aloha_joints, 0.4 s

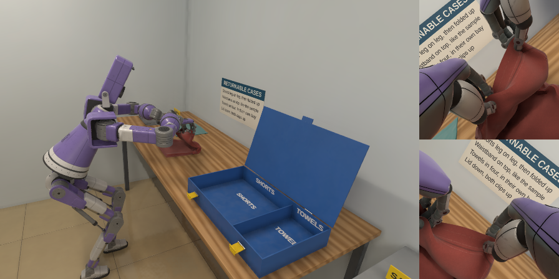R joints 121 37 -84 109 37 -63 65, 632 -37 163, 38 9 -92, 88 28 39, 0, tips 16 47 121, 20 59 126, 3 55 124, -13 52 121. L joints 111 43 -80 119 25 -70 68, 604 71 125, 42 -4 -91, -88 22 -42, 0, tips 18 -47 120, 22 -62 126, 5 -60 125, -12 -56 122. Torso joints 321. Base. Camera -23 -1614 789, 42 83 -37, 90 -43 6
[1.930, 0.753, -1.394, 2.068, 0.442, -1.216, 1.185, 0.00, 0.018, -0.047, 0.120, 0.022, -0.062, 0.126, 0.005, -0.060, 0.125, -0.012, -0.056, 0.122, 2.119, 0.652, -1.472, 1.897, 0.647, -1.107, 1.129, 0.00, 0.016, 0.047, 0.121, 0.020, 0.059, 0.126, 0.003, 0.055, 0.124, -0.013, 0.052, 0.121, 0.321, 0.000, 0.000, 0.000]

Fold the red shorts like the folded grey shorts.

[1.930, 0.751, -1.396, 2.060, 0.448, -1.214, 1.181, 0.00, 0.018, -0.065, 0.111, 0.020, -0.042, 0.118, 0.005, -0.053, 0.122, -0.012, -0.055, 0.122, 2.119, 0.652, -1.471, 1.891, 0.650, -1.103, 1.126, 0.00, 0.019, 0.068, 0.110, 0.020, 0.040, 0.118, 0.004, 0.050, 0.121, -0.013, 0.052, 0.121, 0.321, -0.087, 0.000, 0.003]
